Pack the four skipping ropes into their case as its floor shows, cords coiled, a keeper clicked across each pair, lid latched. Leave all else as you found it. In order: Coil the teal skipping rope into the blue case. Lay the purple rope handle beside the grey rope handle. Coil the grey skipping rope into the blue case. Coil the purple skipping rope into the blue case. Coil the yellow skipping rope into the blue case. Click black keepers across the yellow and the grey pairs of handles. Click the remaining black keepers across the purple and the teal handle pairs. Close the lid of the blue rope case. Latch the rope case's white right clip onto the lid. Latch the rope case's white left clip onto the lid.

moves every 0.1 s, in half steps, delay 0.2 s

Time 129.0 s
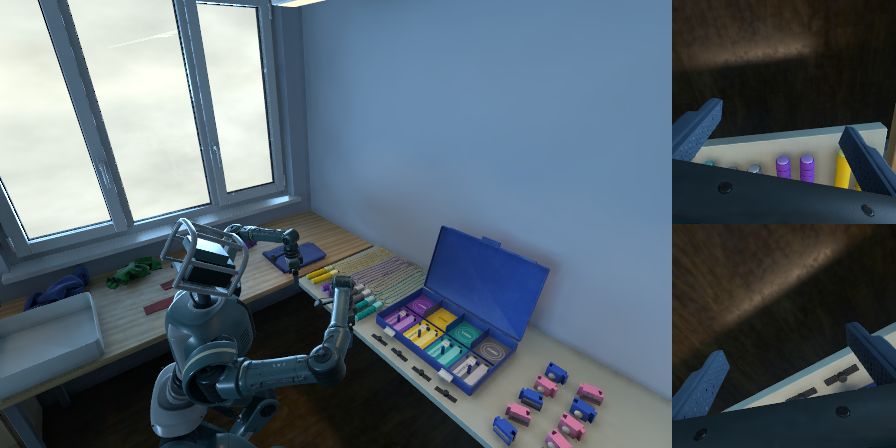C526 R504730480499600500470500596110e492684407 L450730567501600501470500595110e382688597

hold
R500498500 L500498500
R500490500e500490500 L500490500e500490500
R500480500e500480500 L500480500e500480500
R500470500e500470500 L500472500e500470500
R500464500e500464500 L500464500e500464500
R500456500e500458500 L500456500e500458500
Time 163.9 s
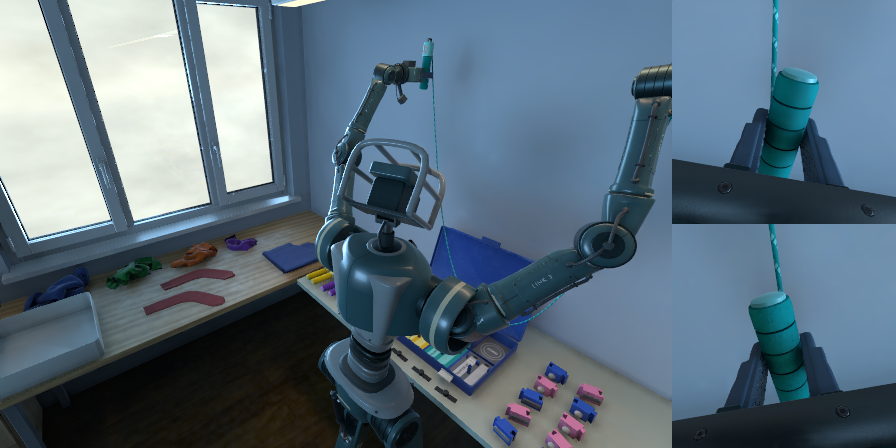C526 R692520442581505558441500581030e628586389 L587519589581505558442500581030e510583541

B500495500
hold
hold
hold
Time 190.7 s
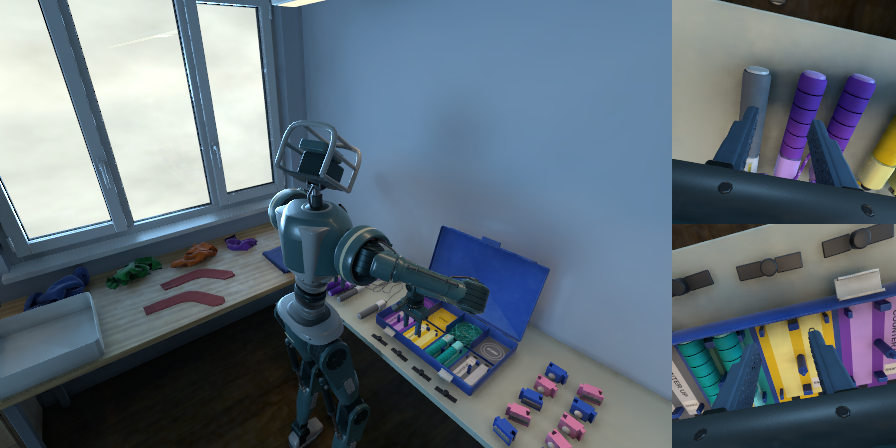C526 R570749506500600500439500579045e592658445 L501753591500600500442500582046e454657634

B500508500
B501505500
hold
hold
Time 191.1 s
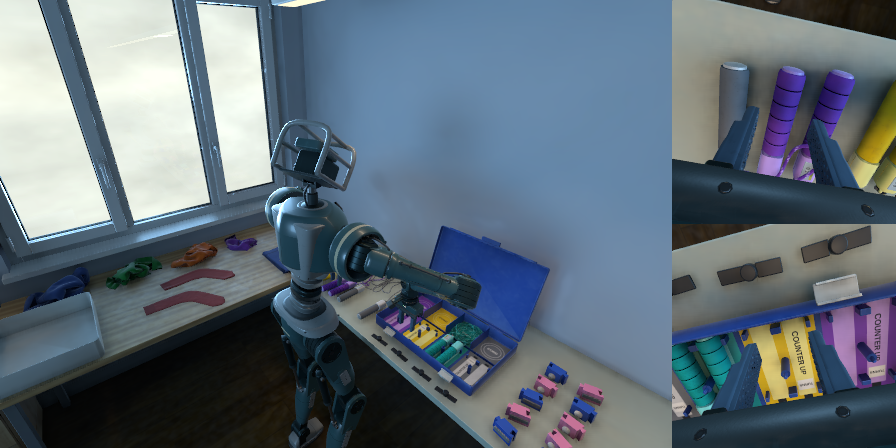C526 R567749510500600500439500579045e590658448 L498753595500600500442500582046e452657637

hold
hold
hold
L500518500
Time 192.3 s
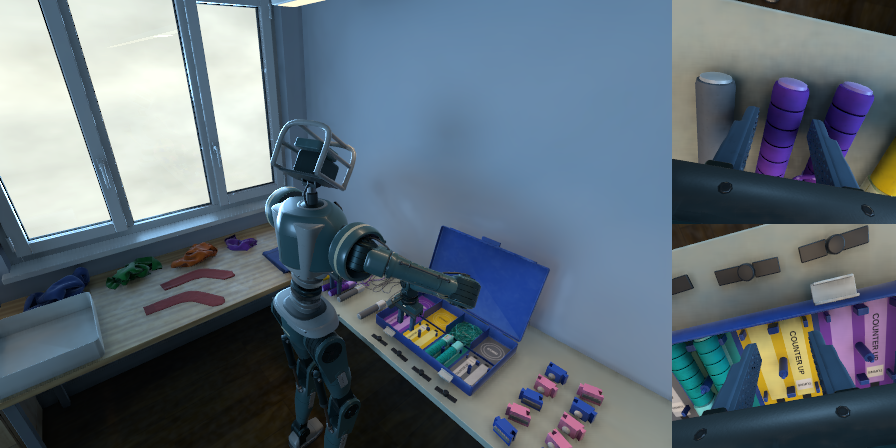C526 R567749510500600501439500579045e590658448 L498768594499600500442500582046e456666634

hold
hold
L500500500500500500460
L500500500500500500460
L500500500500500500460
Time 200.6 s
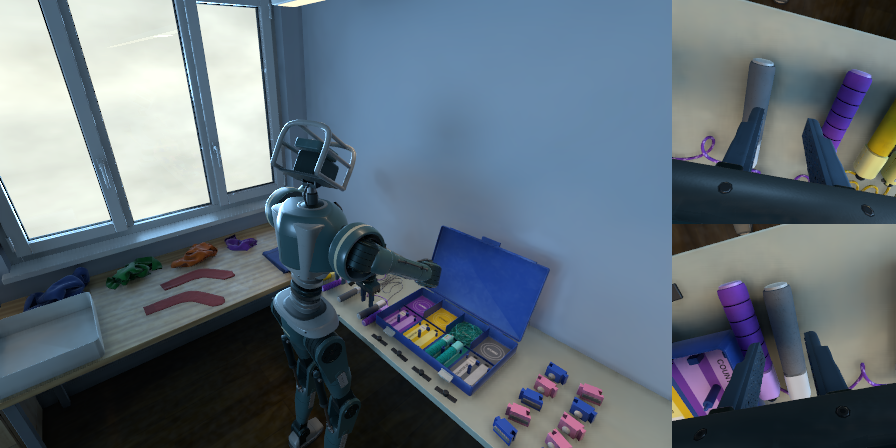C526 R532755553499600500440500580038e579678499 L504749589500600500439500580037e461653637

R498544502500502500500
R498544502502502500500
R500542502
R500538502e488512504
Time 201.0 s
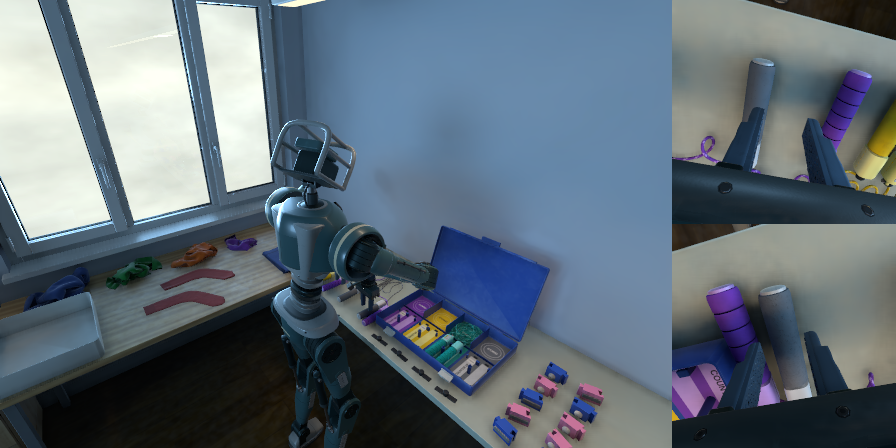C526 R532763553500600500441500581038e576682499 L504749589500600500439500580037e461653637

R500534500
R500530500500500500462
R500518500
hold
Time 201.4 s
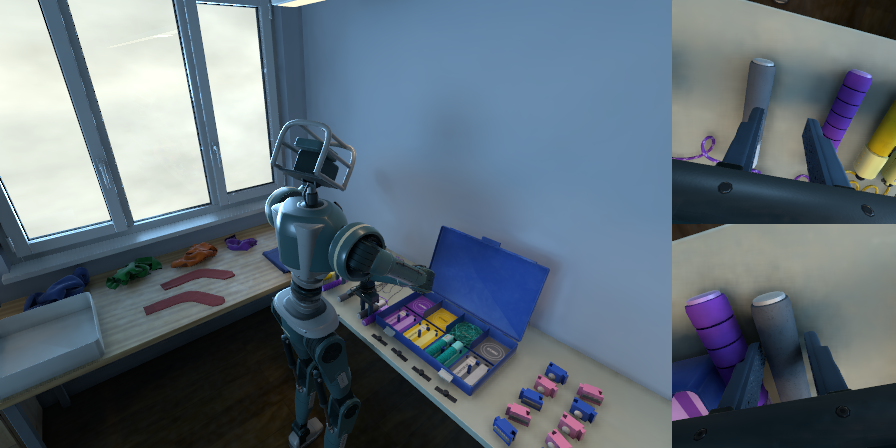C526 R532771554500600500441500581031e574685500 L504749589500600500439500580037e461653637

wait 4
R500500500
R500494500
R500474498
R501450496
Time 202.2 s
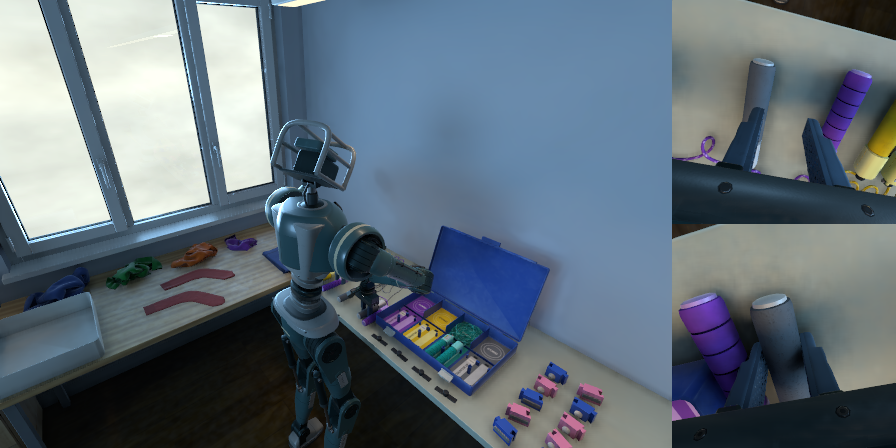C526 R532771554500600500441500581030e574685500 L504749589500600500439500580037e461653637

R503430491
R510418488e533458491
R539424480500492498500e545446475
R570438469502482498500e551442450 L502500498
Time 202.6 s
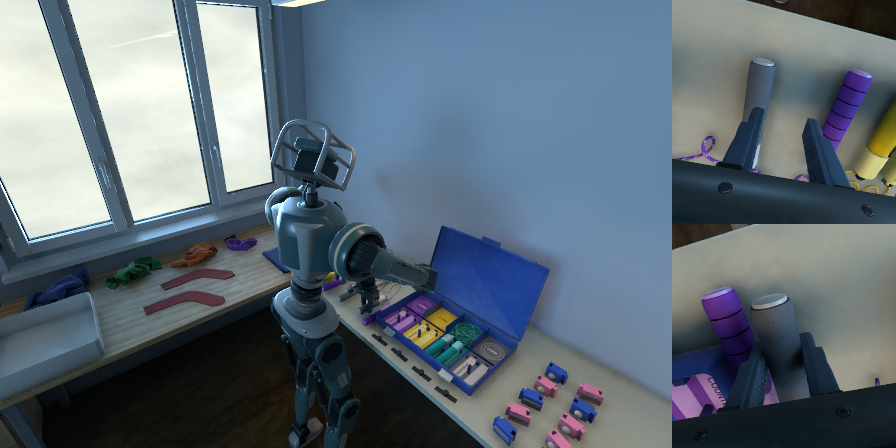C526 R533759552500600501441500581030e579679498 L504749589500600500439500580037e461653637

R591450462504476497500e550440430 L511502482
R601456460505474495500e545438422 L525504464
R607458457505474493500 L541508439
R607460457503476495500 L553510421500498500503
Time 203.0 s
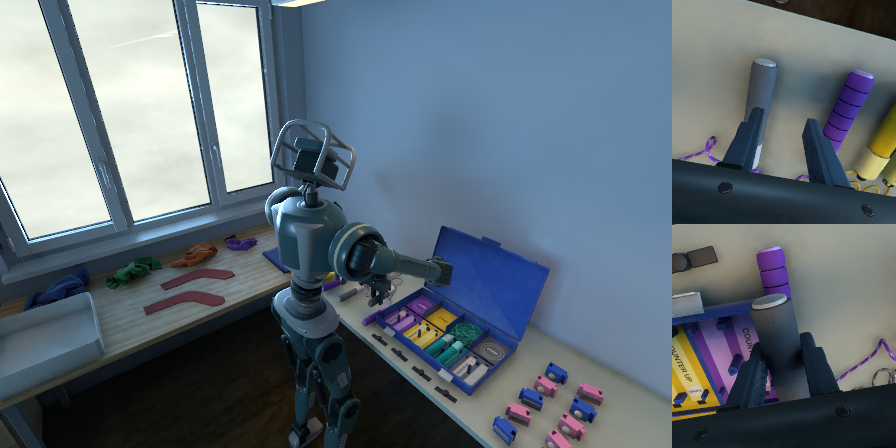C526 R548746546502600503431499572030e590666484 L505749587500600500439500580037e466655636

R605460460503476495500 L559508410
R597462463503476495500 L561510408500498500504e594534443
R576470470503482495500 L562510405
R554478480501488496500 L562510405
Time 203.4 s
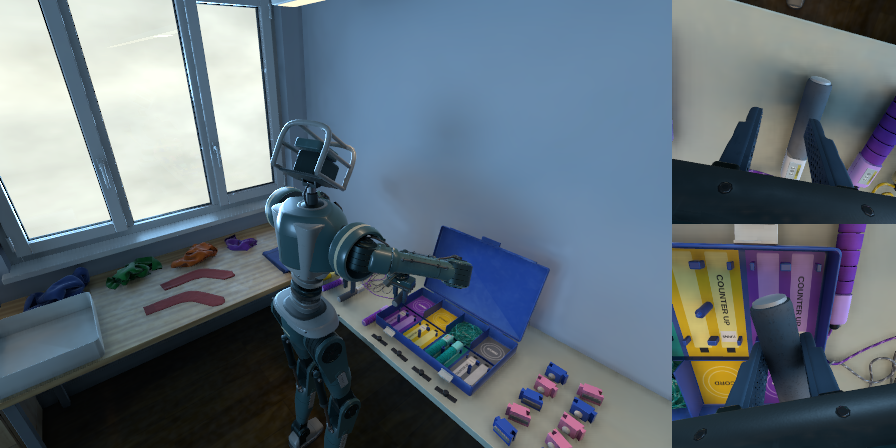C526 R571737537504600508419499558030e594655466 L517751570500600500439500579042e485663626

R527488490502492498500 L559510408
L554508417e561524426
L545506434e545514440
L530504455500500500503e528510459
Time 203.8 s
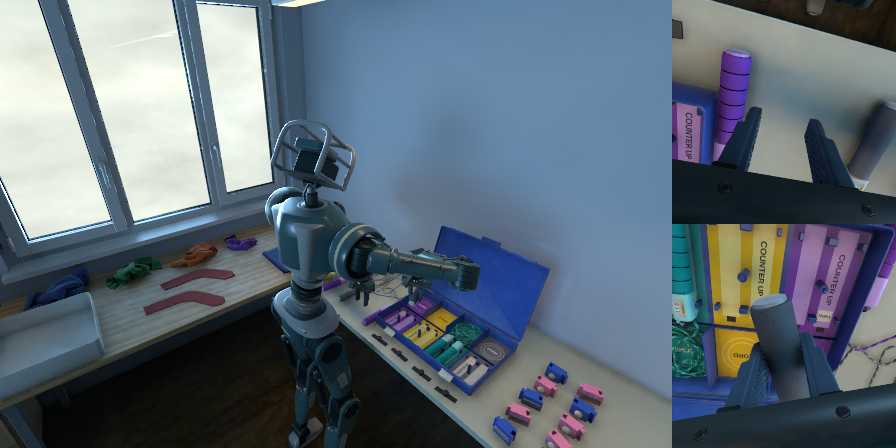C526 R581733533505599510414500551030e594652460 L530753549499600500438499579041e501670610

L515502477e513506480
Le503502495
hold
hold
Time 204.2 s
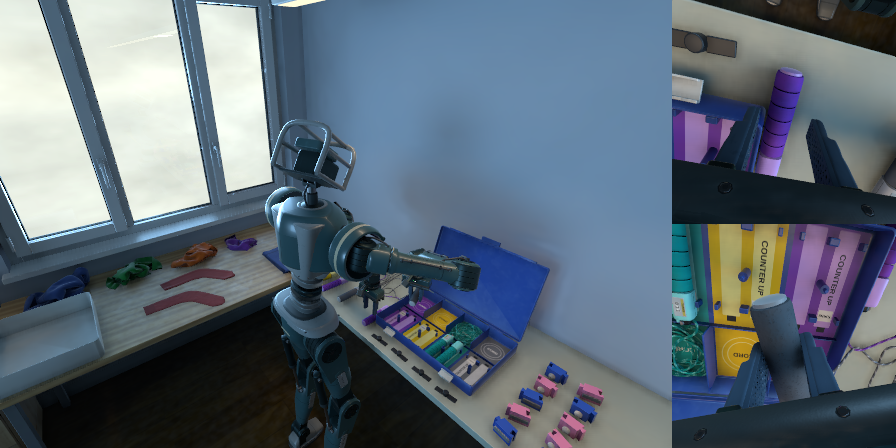C526 R581733533506599510414500551030e594652460 L536754541499600501438499579044e505672604

hold
hold
L498518502500500498500
L496534503
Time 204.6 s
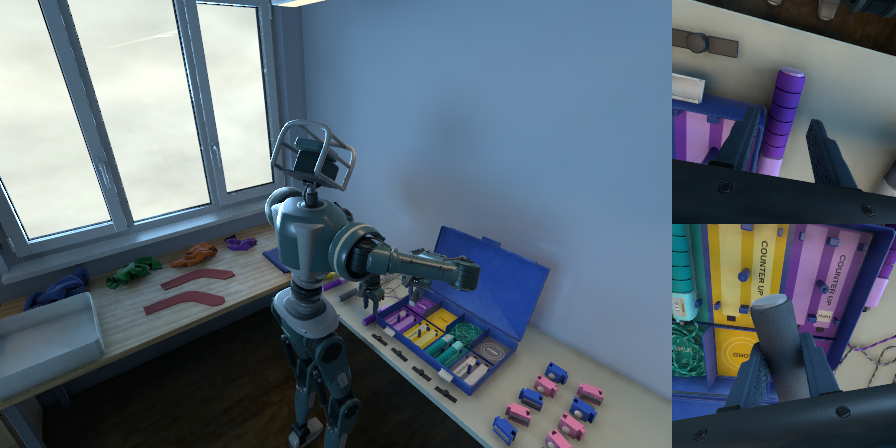C526 R581733533506599510414500551030e594652460 L536754541500600500438500579044e505672604

L496542501
L498540500
L500540500
L500540500e496516488
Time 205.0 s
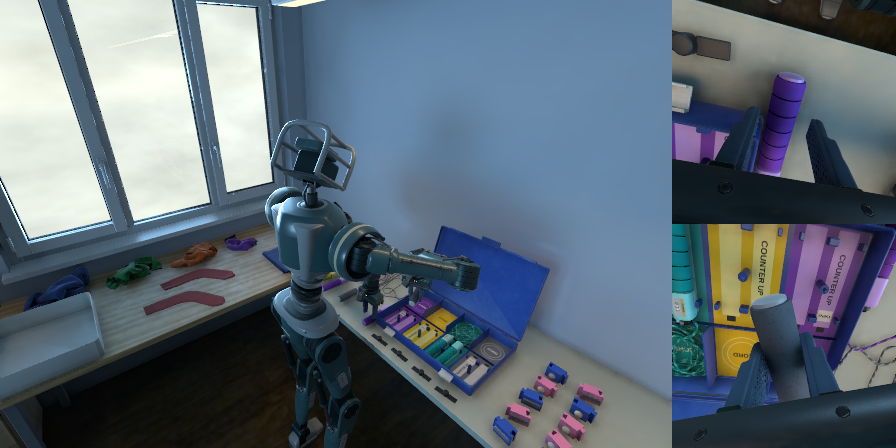C526 R581733533506599510414500551030e594652460 L535762541500600500438500579044e503676603

L500538500e498514488
L500532500e497514490
L500518498e497508494
hold
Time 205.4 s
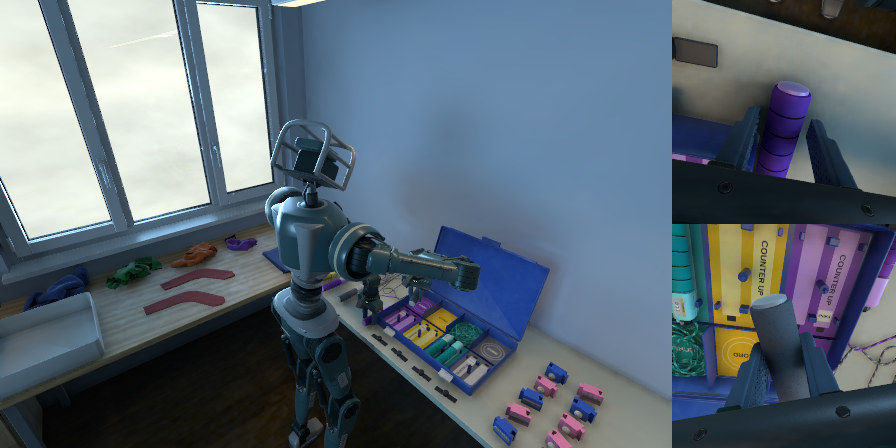C526 R581733533506599510414500551030e594652460 L535770541500600500438500578044e503680600

hold
L500502500500500500460
L500502500500500500460
L498502500500500500460
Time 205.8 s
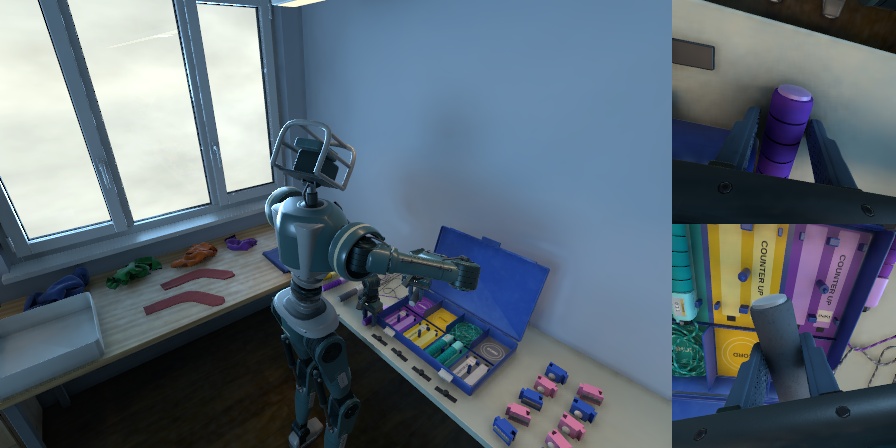C526 R581733533506599510414500551030e594652460 L535770541501600500438500578042e503680600

L498502502500500500467
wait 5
L498500502
L498494502
L497478505
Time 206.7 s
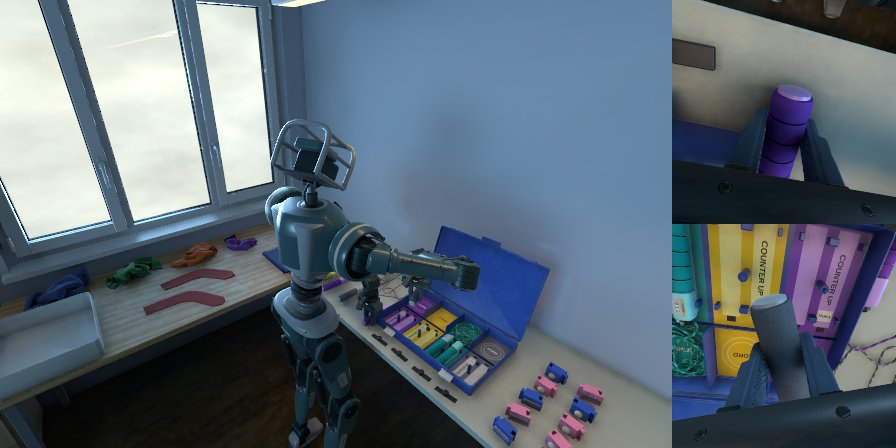C526 R581733533506599510414500551030e594652460 L535770541501600500438501579030e503680600

L494460511
L486448530
L480446554
L474458579e464454570
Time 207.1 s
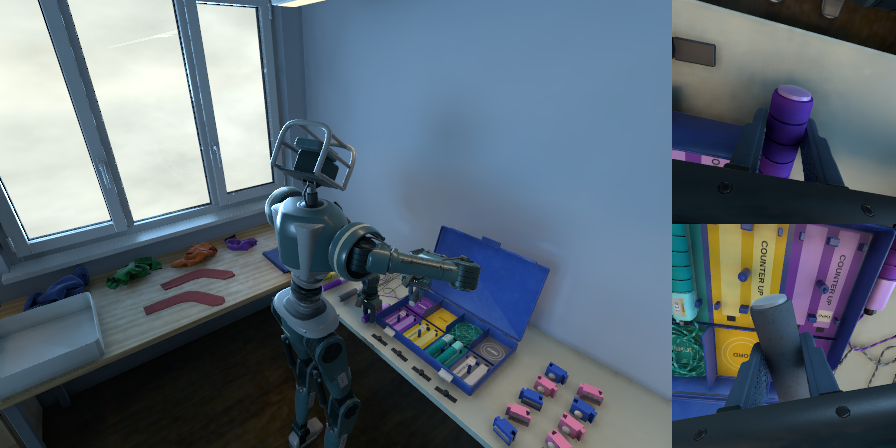C526 R581733533506599510414500551030e594652460 L534764543501600500438501579030e501676605

R499500504 L468476596500502502500e451454574
R490496516 L463486603e438460572
R481490531 L461488603e431462565
R474486544502500498500 L455490602500502500500e424462560
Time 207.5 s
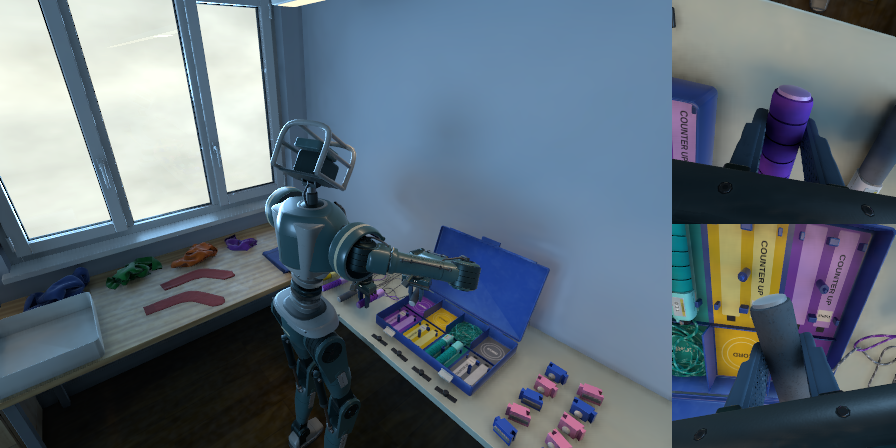C526 R580733534506599510414500551030e594652462 L527756564500600500439500579030e491667621

R471484551 L448496599500504500500e419466553
R469484551504500499500 L444500596500504500500e416468545
R469484551504500499500 L441500590500504500500e417468537
R467484552 L431508565e417484527
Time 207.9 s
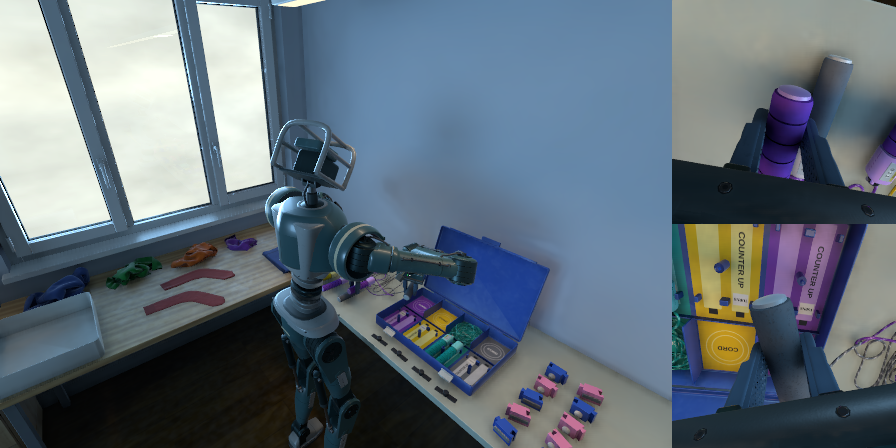C526 R575730543507599510414500551030e594652472 L517755583500600500440501580030e473659633

R467484552502500498500 L427520538e417510515
R469484551504500497500 L437530510e440524503
R469484551 L453536495
R469484551502500500500 L472540490
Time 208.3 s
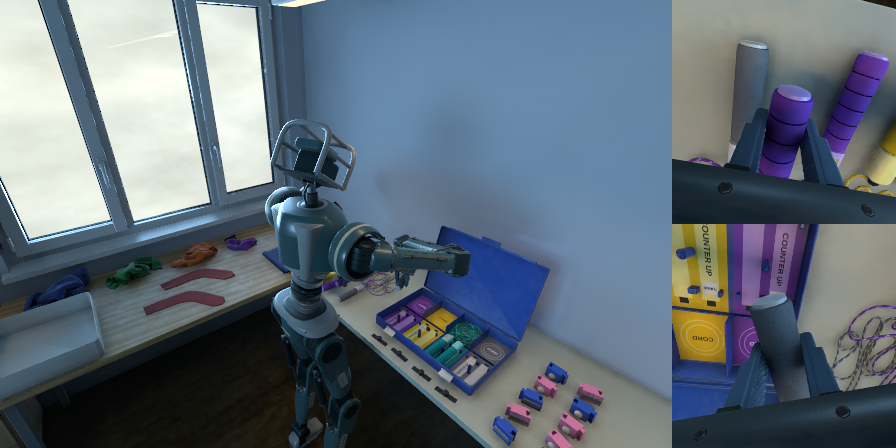C526 R568727555508599512414500551030e593653484 L503758595500600499441501581030e456659636

R469484551502500500500e486492557 L487542494
R469484551504500497500 L496540499500502500500
R469484551 L498534500500502500516
R474486544 L500518498500500500500
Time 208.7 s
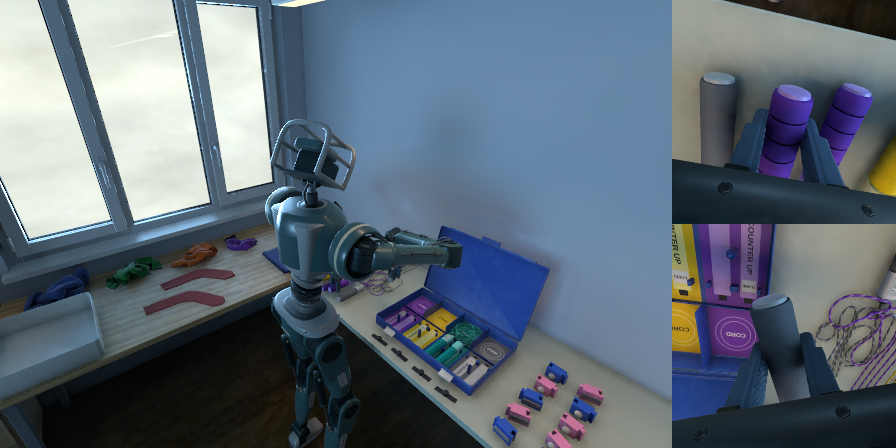C526 R561723566508599514414500551030e590652496 L497767594500600500442500581030e456664635

R479488536502500500500 L500506500
R487494520
R495498507
hold
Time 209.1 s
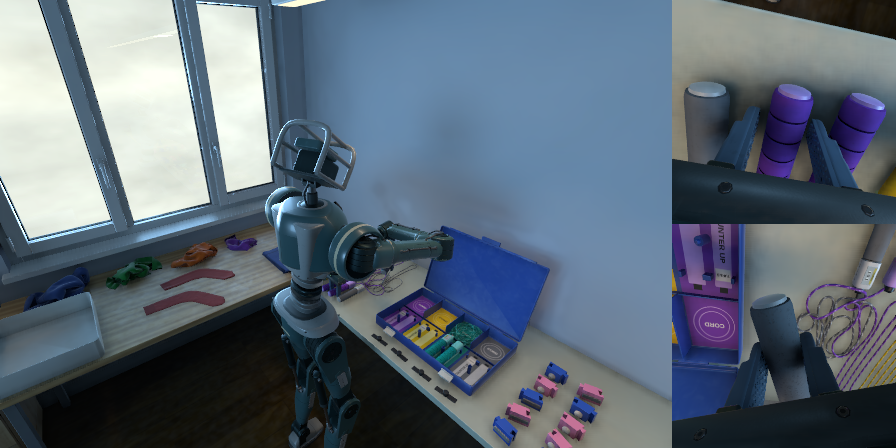C526 R556721575509598515414500551030e587652503 L497770594500600500442500581046e457666634

L502496500
L502480500
L502460500
L507442495
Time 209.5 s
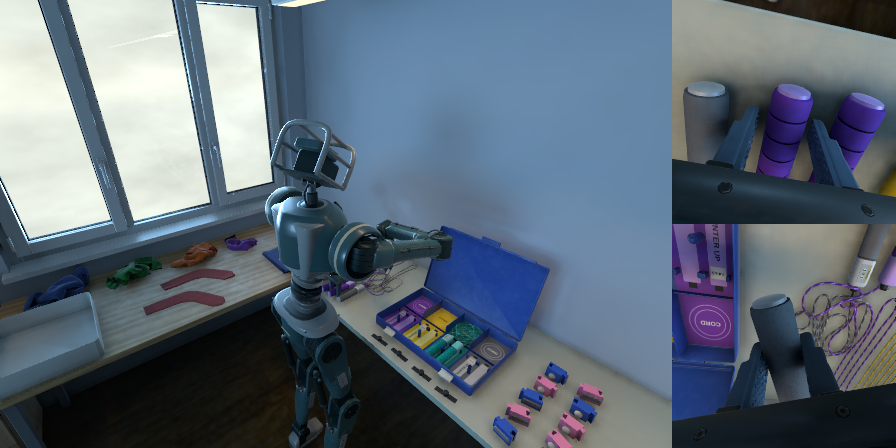C526 R556721575509598515414500551030e587652503 L498769594500600500442500581046e456665634

L518434487500498500500e503468510
L538448472500496500500e535482501
L559470461500494500500e561502491
L555484463
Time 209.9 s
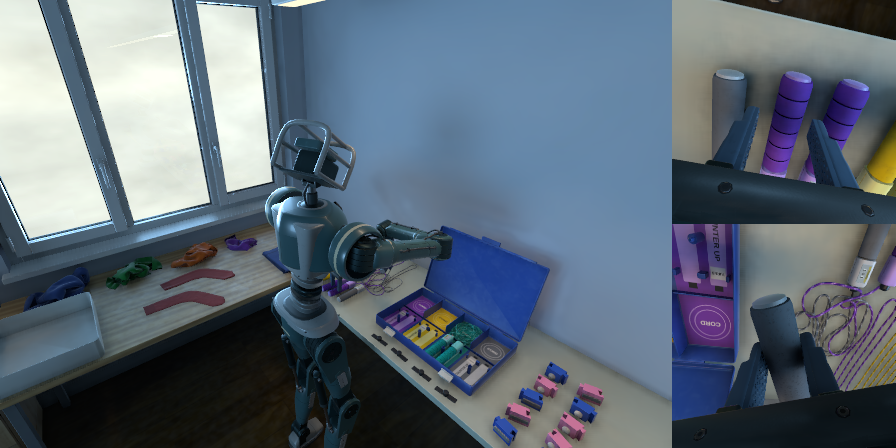C526 R556721575509598515414500551030e587652503 L500757592501600500441500581046e458660636

L540490472500496500500
L520494485
hold
hold
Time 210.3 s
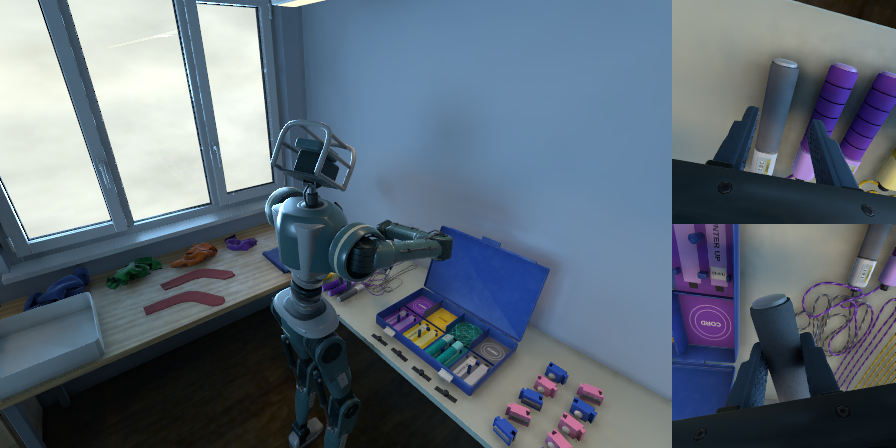C526 R556721575509598515414500551030e587652503 L510754585500600500438500579046e467661634

L502518502
L502534500
L500544500
L500546500
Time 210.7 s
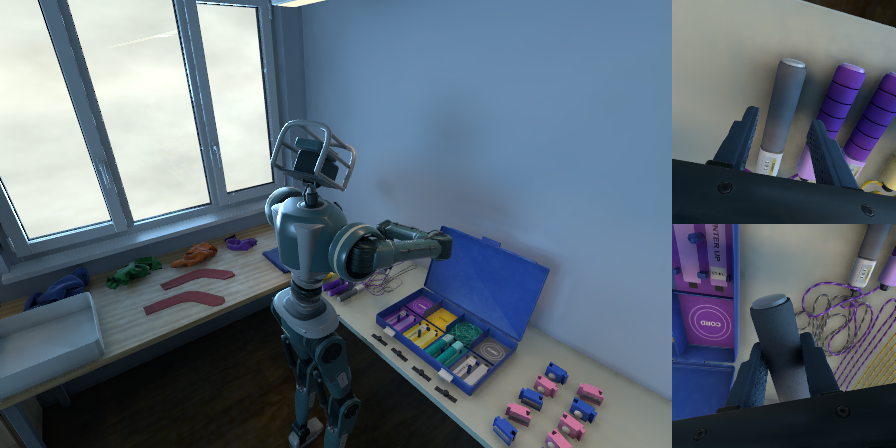C526 R556721575509598515414500551030e587652503 L511756585500600500438500579046e468663633

L500542500
L500538500e512516488
L498534500500500502500e513514490
L500528500500500500460
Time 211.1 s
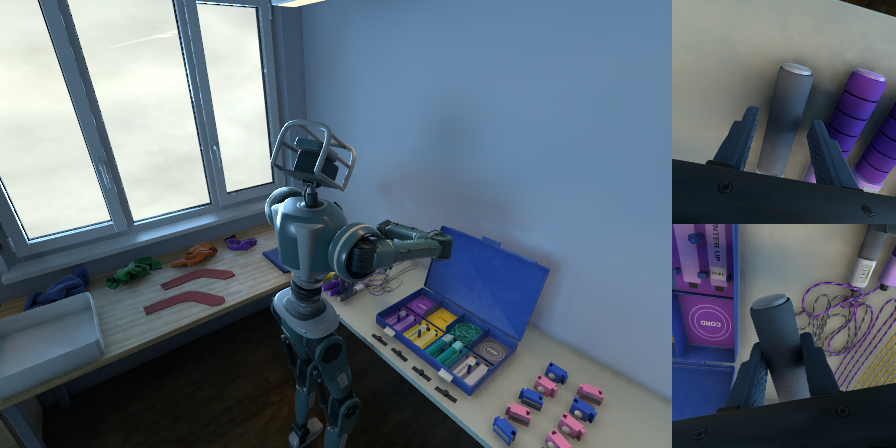C526 R556721575509598515414500551030e587652503 L511765585500600500438500579046e469668631

L500516500500500500460
L500506502500500500460
L500500500500500500467
hold
